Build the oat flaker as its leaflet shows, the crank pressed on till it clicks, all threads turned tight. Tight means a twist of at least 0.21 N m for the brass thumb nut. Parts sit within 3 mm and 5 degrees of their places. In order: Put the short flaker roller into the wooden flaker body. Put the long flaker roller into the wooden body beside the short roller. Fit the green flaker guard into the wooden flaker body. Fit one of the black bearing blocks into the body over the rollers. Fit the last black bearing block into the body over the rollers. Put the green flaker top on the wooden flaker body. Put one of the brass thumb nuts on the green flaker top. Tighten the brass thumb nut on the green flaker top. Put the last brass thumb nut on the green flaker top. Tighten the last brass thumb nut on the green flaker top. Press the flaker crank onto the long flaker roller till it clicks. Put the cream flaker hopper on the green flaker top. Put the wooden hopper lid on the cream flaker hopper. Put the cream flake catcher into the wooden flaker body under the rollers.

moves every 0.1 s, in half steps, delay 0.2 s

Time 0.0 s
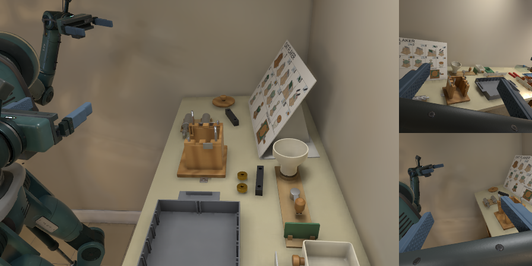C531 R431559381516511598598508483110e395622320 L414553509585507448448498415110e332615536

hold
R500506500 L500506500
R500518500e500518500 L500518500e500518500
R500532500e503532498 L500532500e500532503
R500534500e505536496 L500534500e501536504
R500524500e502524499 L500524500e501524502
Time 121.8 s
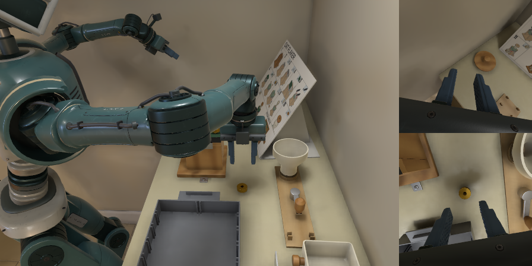C531 R519630420500600500600500490045e489557352 L468598559560570538554500416029e364569560

R498528497499498498500
R499514498
hold
hold
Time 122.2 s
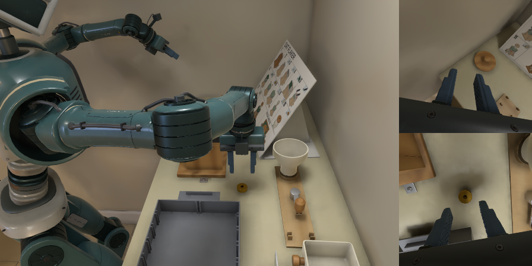C531 R519638419500600500600500492045e490560353 L468598559560570539554500416029e364569560

R500508500
R500518500
R500532500
R502544499
R499550498
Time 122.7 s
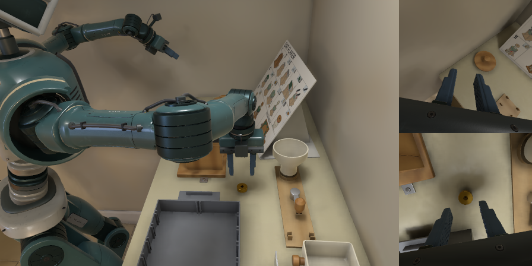C531 R518640419500600500600500492045e490561353 L468598559560570539554500416029e364569560

R500548500
R500540500
R502530499
R500520500
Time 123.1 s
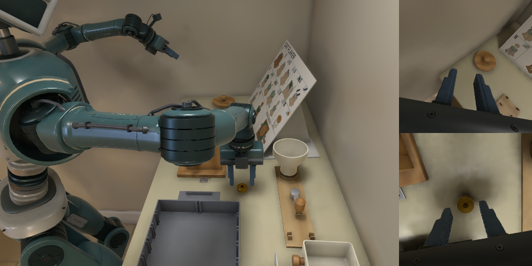C531 R518651419500600500600500492045e492565355 L468598559560570539554500416029e364569560

R500510500e501510502
R500504500e499514496
Re499508496
hold
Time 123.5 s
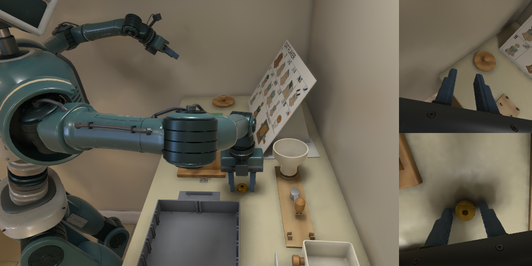C531 R518654419500600500600500492045e492566356 L468598559560570538554500416029e364569560

R500500500500500500460
R500500500500500500460
R500500500500500500460
hold
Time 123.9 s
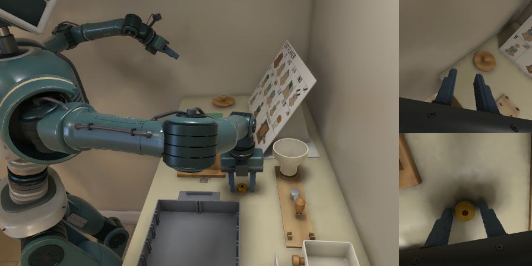C531 R518654419500600500600500492036e492567355 L468598560560570539554500416029e364569560

hold
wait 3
R500492500
R500480500500498500500
R500454503500494500500
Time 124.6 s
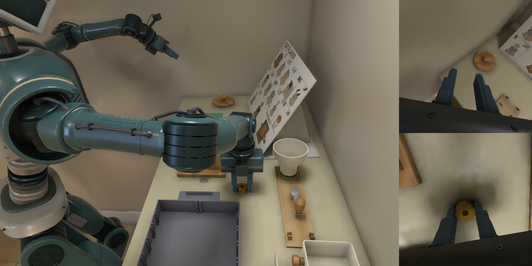C531 R518654419500600500600500492029e492567355 L468598560560570539554500416029e364569560

R497430502500488500500
R496408505500482500500
R495398504500478500500
R495390506501476502500e488462491
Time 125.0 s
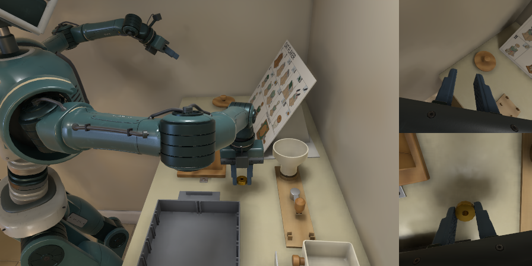C531 R518643420500600500600500498029e490563352 L468598560560570538554500416029e364569560

R495388506501476502500
R492392509500476500500
R489400513500476500500
R480422530500476500500
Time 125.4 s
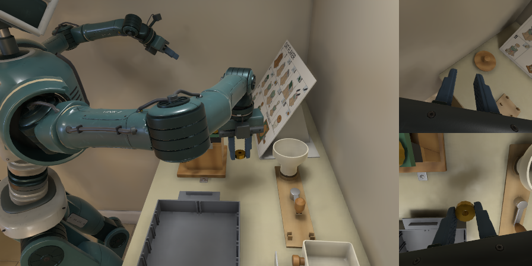C531 R517623421500600501599500513029e489558351 L468598559560570538554500416029e364569560

R467446549500476500500
R452474570498476501500e514470549
R443490584500476500500e517472564
R436498592500476500500e518476571
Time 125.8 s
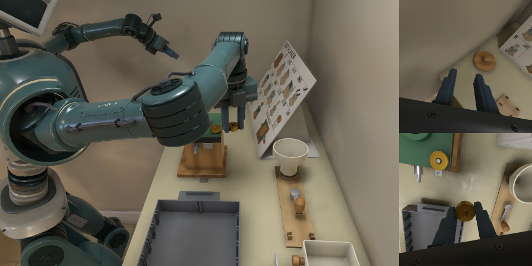C531 R512605429500600501594500533029e490550357 L468598559560570539554500416029e364569560

R436502592501476502500e516482575
R439506589503476500500e512486578
R441512588503476500500e510492582
R443520584500478500500e508496581
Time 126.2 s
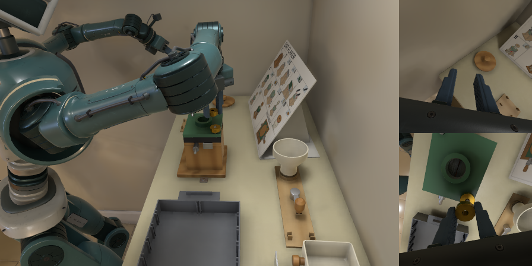C531 R500604445499600500588501547029e492546369 L468598560560570539554500416029e364569560

R448526575500480500500e505504578
R460524557501484502500e501504559
R474516539503490500500
R489506518502494499500
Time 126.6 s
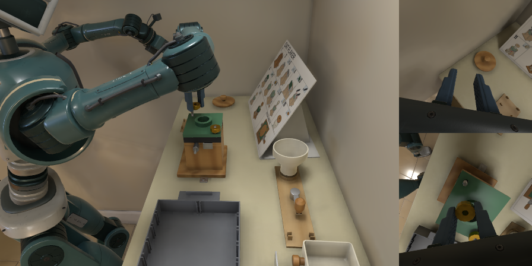C531 R487609464499600500578501563029e494546390 L468598560560570539554500416029e364569560

R496502505500498500500
hold
hold
R503500500
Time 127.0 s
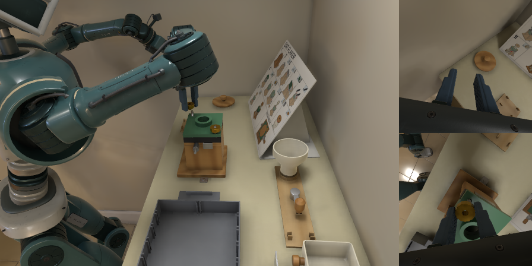C531 R484611468499600501576500565029e494546392 L468598559560570539554500416029e364569560

R506500501500502500500
R507504502497502500500
R508508504497502500500
R505514504
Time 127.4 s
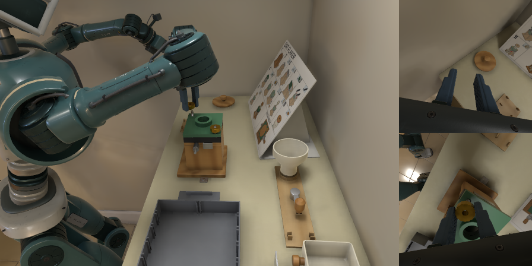C531 R485611468499600500576501564029e494546393 L468598559560570539554500416029e364569560

R503520500500502500500
R502522499
R502518499
R502512499
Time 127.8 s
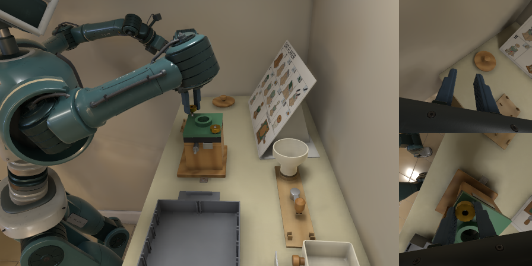C531 R486614468499600499577501564029e494547394 L468598559560570539554500416029e364569560

R502506499
R502504499
hold
hold
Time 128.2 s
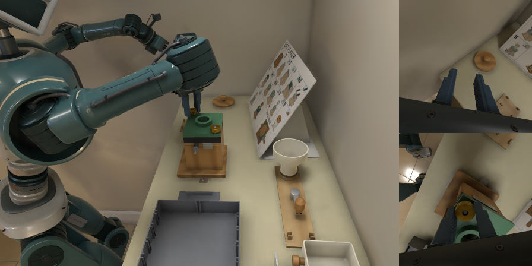C531 R486616469499600500577501564029e494549394 L468598560560570539554500416029e364569560

R502502499500542500500
R502502499498584501500
R502502499498602501500
R502502499498604501500e492480503
R502502499497604502500
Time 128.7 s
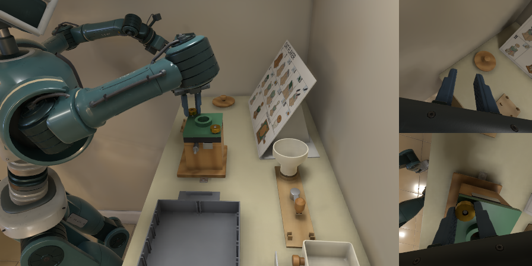C531 R485616468499600500598500521029e494547394 L468598559560570539554500416029e364569560

R502502499498604504500
R502502499498606504500
R502502499500604503500e491478504
R502502499500606503500
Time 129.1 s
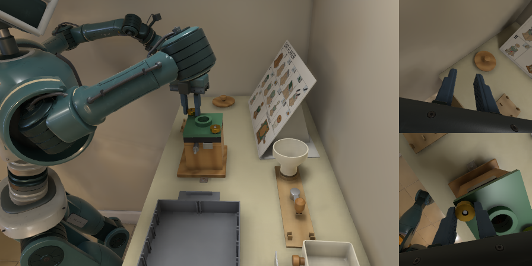C531 R485616468500600500586500449029e492543395 L468598560560570539554500416029e364569560

R503502500500606503500
R503502500500604503500
R502502499500604503500
R502502499500606503500e488476507
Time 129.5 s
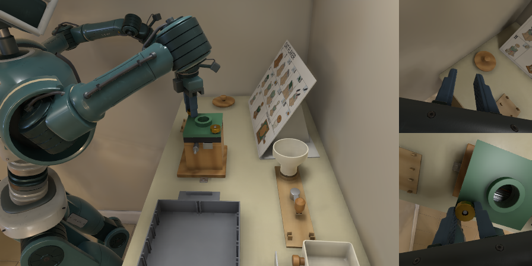C531 R485617469500600499528500404029e490539396 L468598559560570539554500416029e364569560

R502502499500604503500
R502502499500604503500
R502502499497604502500
R502502499497606502500
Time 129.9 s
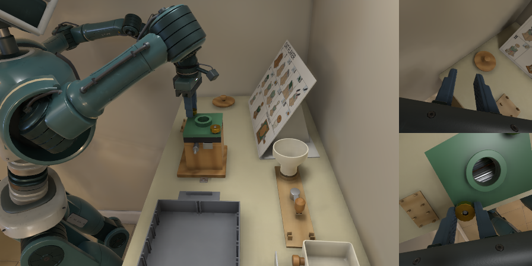C531 R485617469499600500454500411029e488534398 L468598560560570538554500416029e364569560

R500502500497598502500e479472515
R499502498498562501500
R499502498
R499502498500504503500
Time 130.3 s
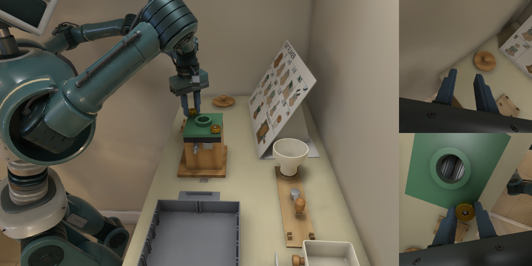C531 R485617469500600500411500454029e485530400 L468598559560570538554500416029e364569560

hold
R499502498498500501510
hold
hold
hold
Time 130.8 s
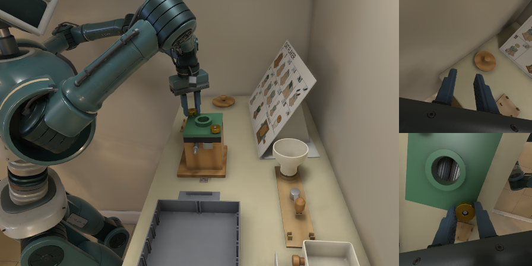C531 R485617469500600500409500458030e484529400 L468598560560570538554500416029e364569560

R500500500500492500500
R500500500500456500500
R502500499502416499500
R502500499502396499500
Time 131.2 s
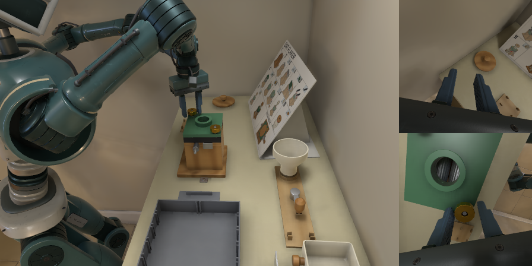C531 R485617469499600499412499453039e485530400 L468598560560570538554500416029e364569560

R500500500502390499500
R500500500502390499500
R500500500500390497500
R502500499500392497500e511520495
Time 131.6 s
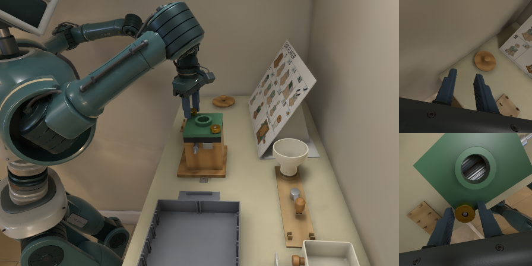C531 R485617469499600500459499409039e488535398 L468598559560570538554500416029e364569560

R500500500502390499500
R500500500502390499500
R502500499502392499500
R500500500502390499500e506516495
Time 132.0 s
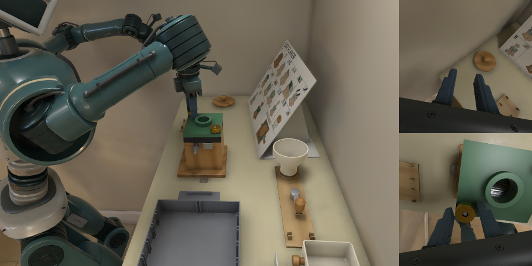C531 R485617469499600499546500411039e491541396 L468598560560570538554500416029e364569560

R500500500502390499500
R500500500502392499500
R502500499502390499500
R502502499503392498500e506514498
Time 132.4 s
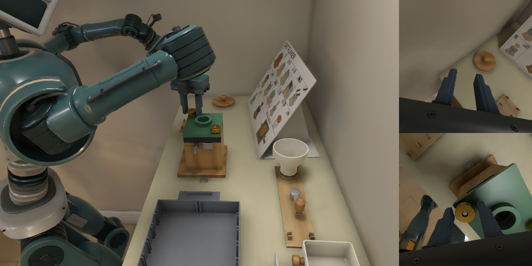C531 R485617469499600499596501472039e493545395 L468598560560570538554500416029e364569560

R500500500502392499500
R498500501502390499500
R500500500502390499500
R502500499500392497500
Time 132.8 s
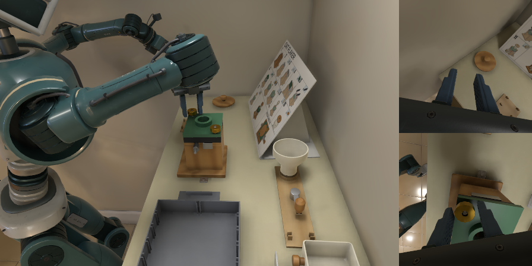C531 R485617469499600500592501540039e494548395 L468597559560570539554500416029e364569560

R500500500500392497500e503510500
R500502500502390499500
R500500500502390499500
R500500500502392499500e503512498
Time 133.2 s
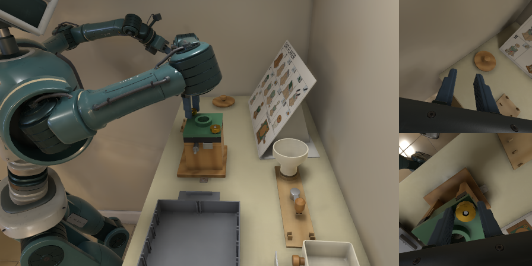C531 R485617469499600499535501594039e495551394 L468598559560570538554500416029e364569560

R500500500502390499500
R500500500502390499500
R502500499502390499500e502508499
R500500500500390497500
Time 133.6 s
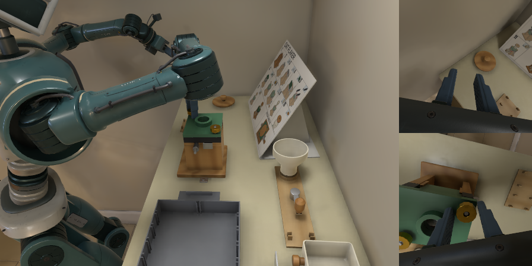C531 R485617469499600500457500590039e496554394 L468598559560570538554500416029e364569560

R500500500500398497500
R499500498500434500500
R500500500
hold
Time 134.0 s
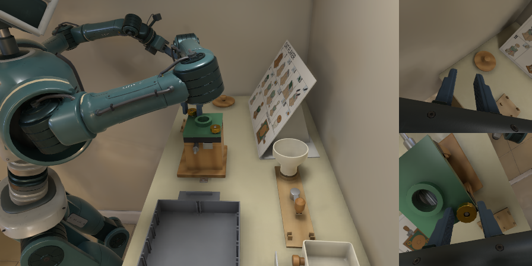C531 R485617469499600499404499527039e497557394 L468598560560570538554500416029e364569560

hold
hold
R501500502
R500500503500500500461
R500500503
